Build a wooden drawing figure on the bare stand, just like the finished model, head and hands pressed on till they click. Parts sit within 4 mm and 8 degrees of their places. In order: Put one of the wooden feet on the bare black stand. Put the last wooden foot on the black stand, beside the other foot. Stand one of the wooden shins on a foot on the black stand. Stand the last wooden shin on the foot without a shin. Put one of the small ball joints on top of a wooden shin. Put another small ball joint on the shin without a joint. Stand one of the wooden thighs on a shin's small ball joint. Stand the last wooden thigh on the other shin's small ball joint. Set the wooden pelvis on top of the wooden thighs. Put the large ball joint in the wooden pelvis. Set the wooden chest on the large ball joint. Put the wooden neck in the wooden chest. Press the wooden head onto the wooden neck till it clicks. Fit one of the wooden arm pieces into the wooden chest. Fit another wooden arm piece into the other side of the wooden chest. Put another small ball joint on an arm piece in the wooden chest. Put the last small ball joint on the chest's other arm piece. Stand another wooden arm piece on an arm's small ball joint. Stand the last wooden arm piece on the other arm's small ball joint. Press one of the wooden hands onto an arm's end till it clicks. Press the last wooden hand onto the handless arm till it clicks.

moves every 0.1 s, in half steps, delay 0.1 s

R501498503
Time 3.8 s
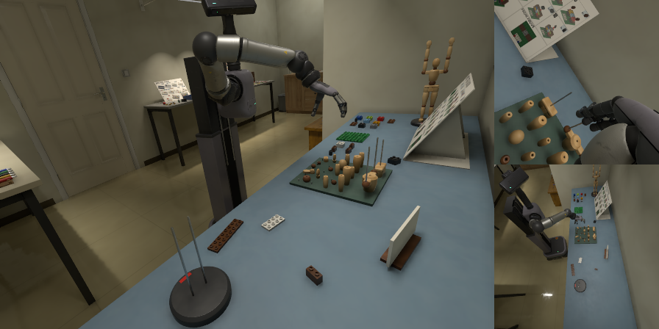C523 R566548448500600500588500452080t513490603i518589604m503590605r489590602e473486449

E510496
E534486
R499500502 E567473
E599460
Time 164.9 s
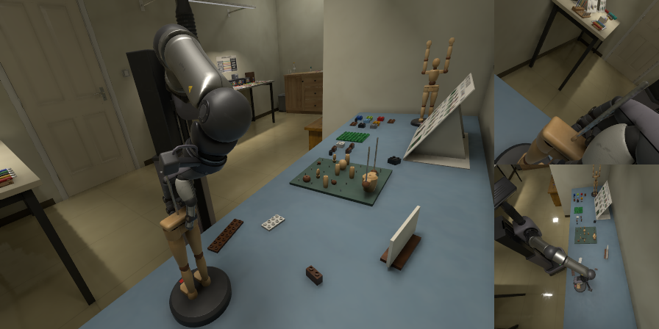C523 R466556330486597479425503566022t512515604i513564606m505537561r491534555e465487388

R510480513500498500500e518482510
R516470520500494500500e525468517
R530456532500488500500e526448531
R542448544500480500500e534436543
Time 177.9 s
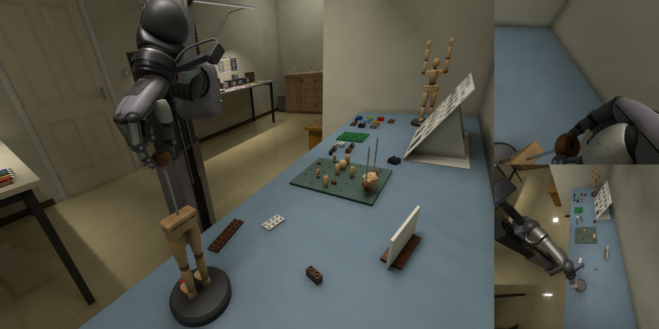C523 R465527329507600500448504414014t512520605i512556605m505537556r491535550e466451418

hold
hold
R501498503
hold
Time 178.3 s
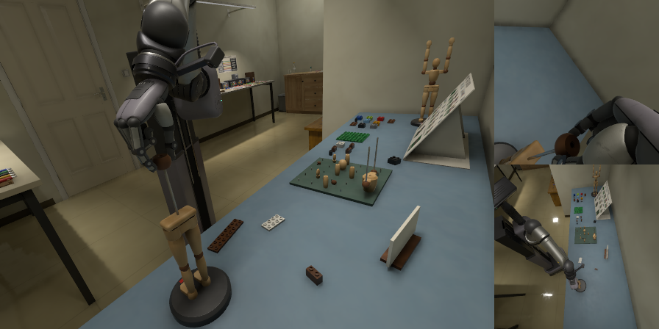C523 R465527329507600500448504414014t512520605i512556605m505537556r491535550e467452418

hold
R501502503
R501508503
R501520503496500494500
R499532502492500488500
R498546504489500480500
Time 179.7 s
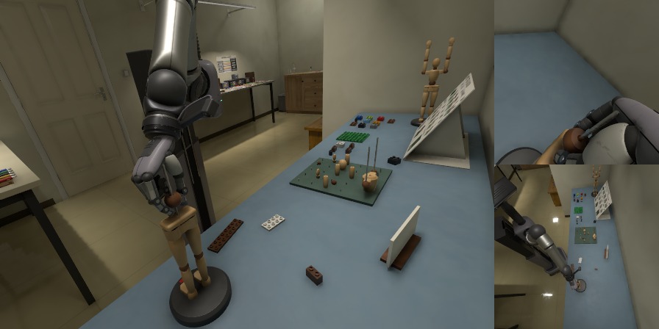C523 R466549329524597490448504414007t513525604i513552605m505537556r491535550e468457410

Rt500502500i500497500
hold
R499498502
Rt500503499i500496499
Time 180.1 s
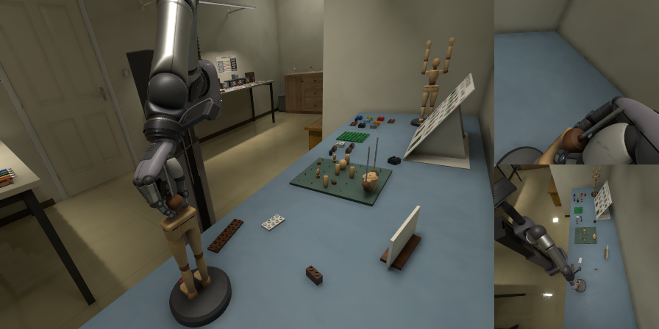C523 R466549329524597490448504415006t513525604i513551605m505537556r491535551e468458410

hold
hold
Rt500501500i500499500
Rt500500501i500501500
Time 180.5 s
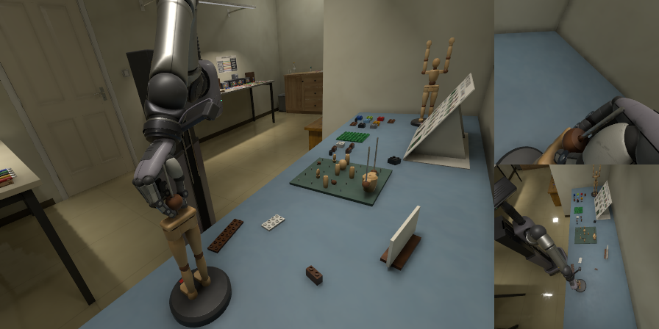C523 R465549329524597490448504415005t513526604i513550605m505537556r491535551e468458410

Rt500498500i500502500
Rt500497500i500503500
Rt500496500i500504500
Rt500492500i500509500m500500501r500500501
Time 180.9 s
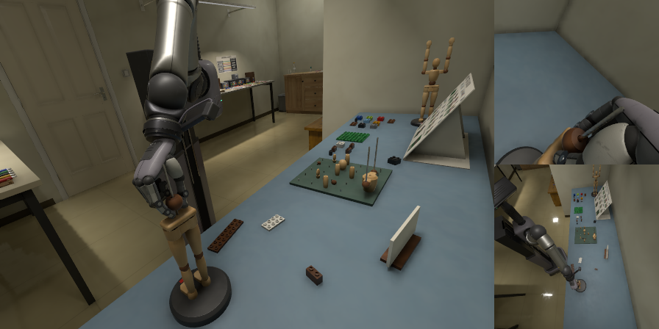C523 R465549329524597490448504415009t513523604i513553605m505537557r491535551e468458410

Rt500493500i500510500m500499503r500499503
Rr500499503
Rt500497500m500499504r500499503
Rm500500503
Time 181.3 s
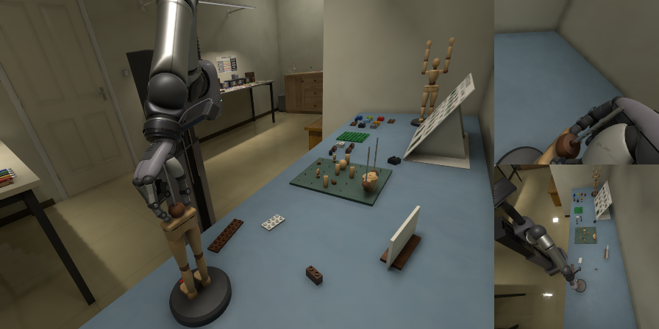C523 R465549329524597490448504415020t513516604i513563605m505536559r491534554e468458410

R498496504
R498492504
R494486508t500499500i500501500m500500501
R493478517
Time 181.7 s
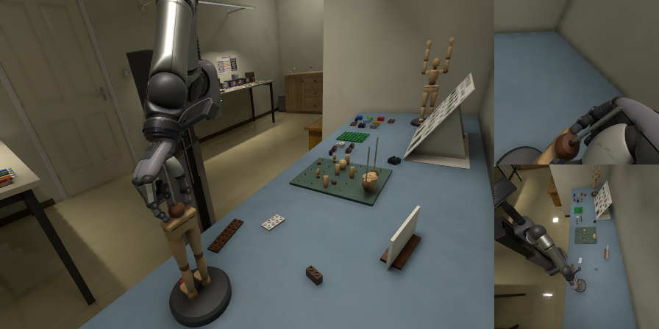C523 R465549329524597490448504415022t513515604i513563605m505537562r491534555e468457411

R493470532t500497500i500503500
R497466549501500503500
R508470564501496503500t500495500i500504500
R527480574503492503500
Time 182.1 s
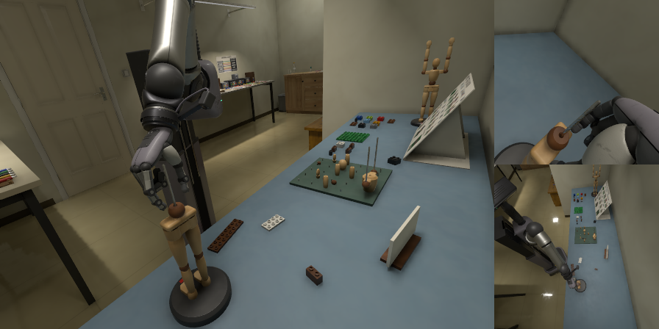C523 R464544335523597490448503414026t513513604i513566605m505536563r491534555e468452418

R550492577502486505500t500496500i500504500
R572502572502478505500
R592510565503470508500
R604518557503464508500
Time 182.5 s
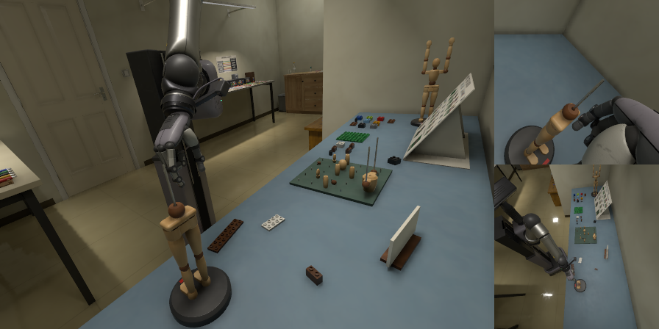C523 R474543348521597493457503410032t513509604i513570605m505536563r491534555e474449428

R610520553503460508500
R613522550501460507500
R615522551501460507500
R616522549501460507500
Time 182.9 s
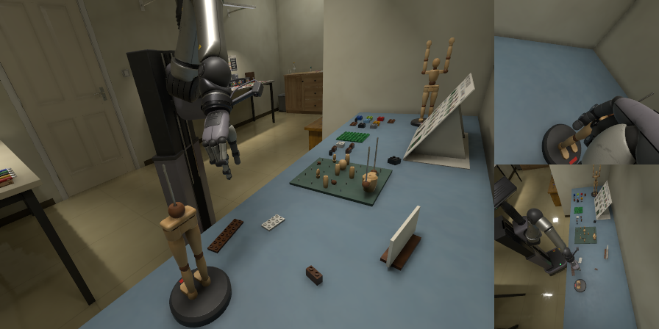C523 R494547358517599499480502402032t513509604i513570605m505536563r491534555e482451434

R615522551501460507500
R613522552500460506500
R611524556500460506500
R607526560498460506500
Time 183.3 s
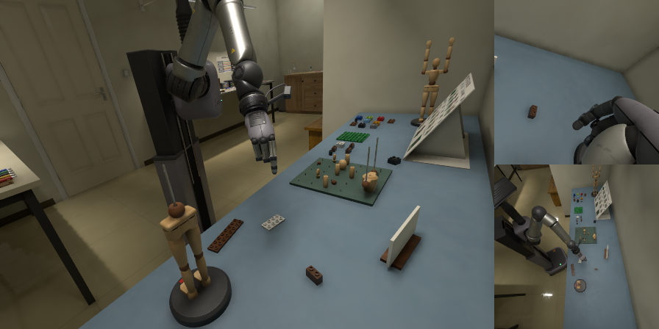C523 R515551367511599502505502400032t513509604i513570605m505536563r491534555e490454438

R602528567498460506500
R597532573498462506500
R595534579498462506500
R591536582497462507500
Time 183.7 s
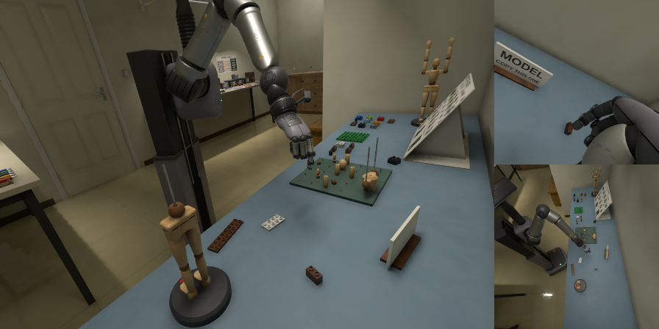C523 R535558381505600503532501405032t513509604i513570605m505536563r491534555e497459444

R589536583497462507500
R588538585496462505500
R588538585496462505500
R588536585496462505500
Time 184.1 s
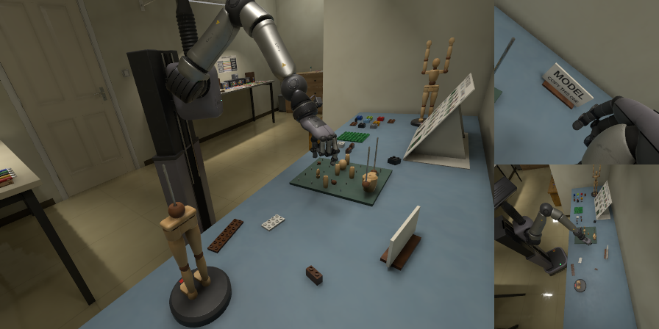C523 R550564394501600502551501414032t513509604i513570605m505536563r491534555e504466451

R588536580496464505500
R588536574494466504500
R588538559494470504500
R588540537495476502500
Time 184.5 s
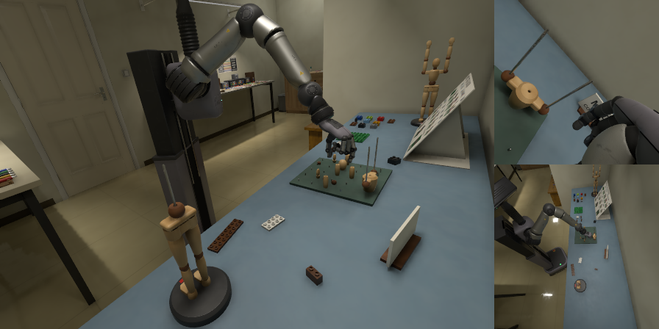C523 R566571408497600498569500428032t513509604i513570605m505536563r491534555e510475456

R583540509497484501500
R573542485497490501500e528566455
R559540473497496501500e523564451
R545536471
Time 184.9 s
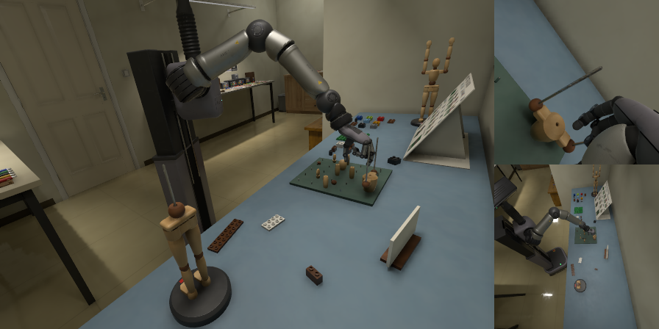C523 R581579409495600496576501435032t513509604i513570605m505536563r491534555e515487449

R529528478498502499500
R514520488
R506510496
R500504500
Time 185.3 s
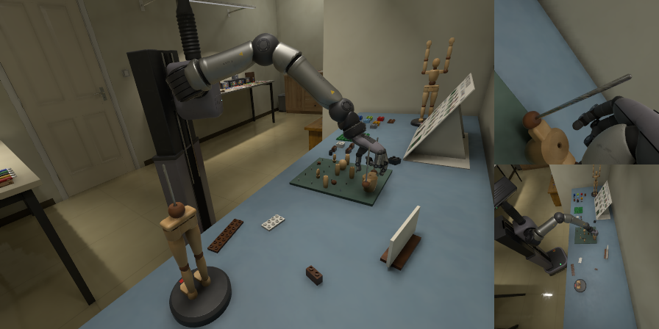C523 R586585406495600495576501435032t513509604i513570605m505536563r491534555e517493446

hold
hold
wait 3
R497496501
hold
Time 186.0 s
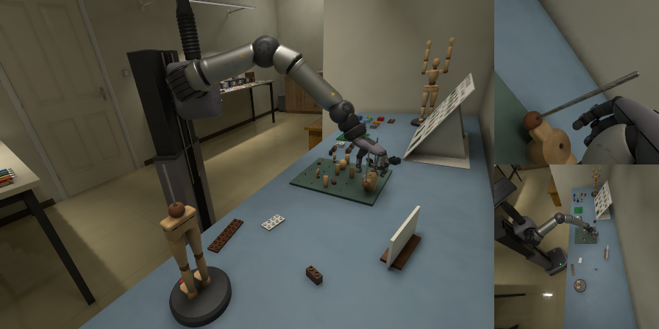C523 R586585406495600495576500435032t513509604i513570605m505536563r491534555e517494446

hold
hold
R499504502
R498510504
R498520504
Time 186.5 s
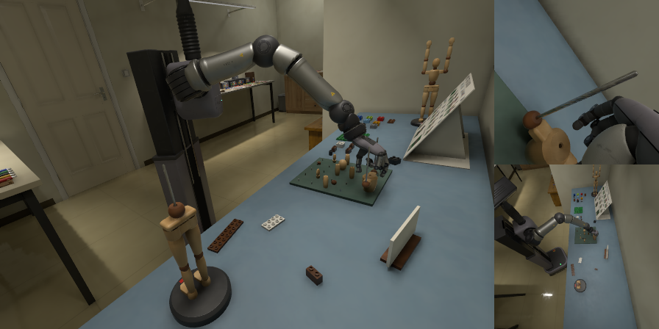C523 R586585406495600495576500435032t513509604i513570605m505536563r491534555e517494446

R498526504
R499524502
R499516502
R499506502
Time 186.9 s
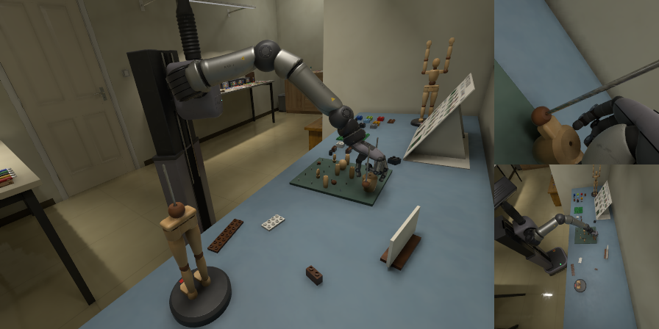C523 R586590406495600495576500435032t513509604i513570605m505536563r491534555e518498446

hold
hold
Rt500505500i500495500
Rt500506500i500494500
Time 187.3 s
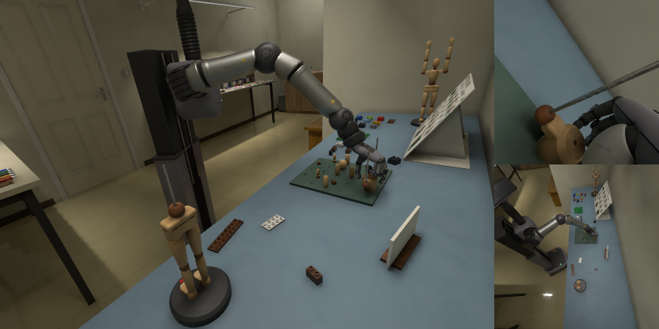C523 R586590406495600495576500435031t513509604i513570605m505536563r491534555e518498446

Rt500506500
Rt500504500i500495500
Rt500504500i500495500
Rt500501500i500499500
Rt500506499i500495499m500500499
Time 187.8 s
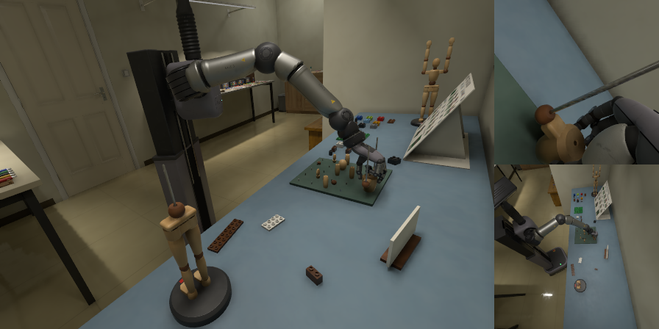C523 R586591406495600495576500435022t513515604i513564605m505536562r491534555e518498446

Rt501511498i501490498m500500497r500500498
Rt501512498i501488498
R499494502t501513498i501487498m500500497r500500497
R499488502m500500497
R499478502r500500498
R499472502m500500497r500500498
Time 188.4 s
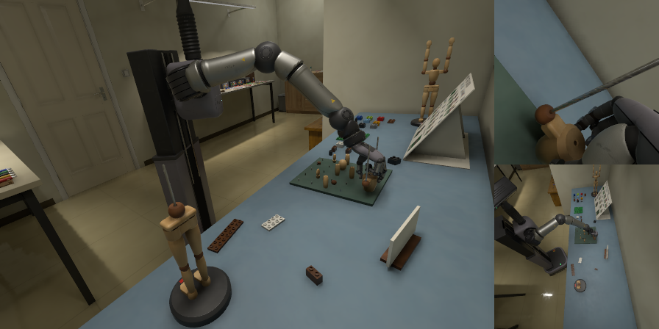C523 R586589406495600495576500435021t513516604i512563605m505537558r491534552e518497446

R499472502
R497476503t500513498m500500497r500501498
hold
Rm500500498r500501498
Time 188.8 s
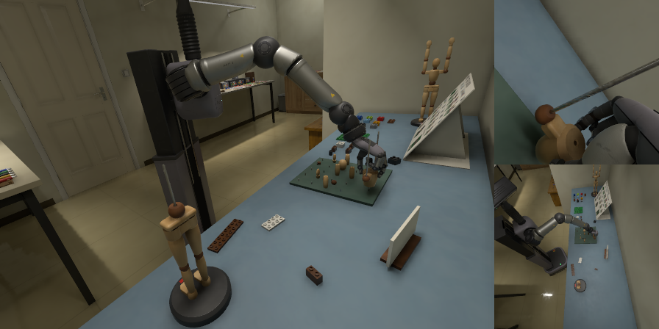C523 R586585406495600495576500435021t513516604i512563605m505537555r491535549e517494446

R499496502
hold
Ri502487498m500501499r500501499
hold
R499488502e500492500
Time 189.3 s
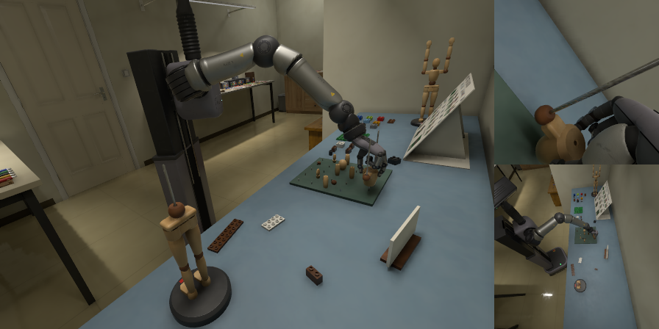C523 R586585406495600495576500435022t512516605i513563605m505537553r491536548e517494446

R499474502e500476500
R499456502e500458500
R497442501e498444499
R497432501e496438498
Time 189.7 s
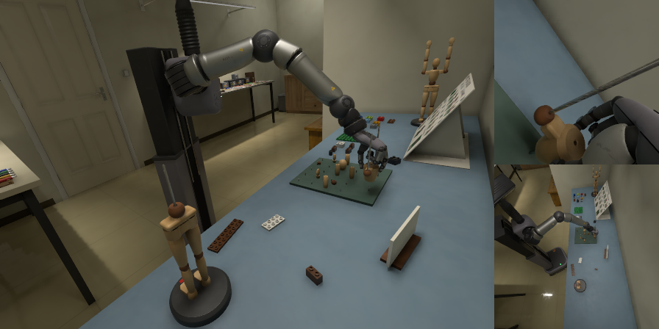C523 R586577406495600495576500435022t512516605i513563605m505538553r491536548e517487446

R497440501e498444499
R499444502e500448500
R499448502e500450500
R499448502e500450500
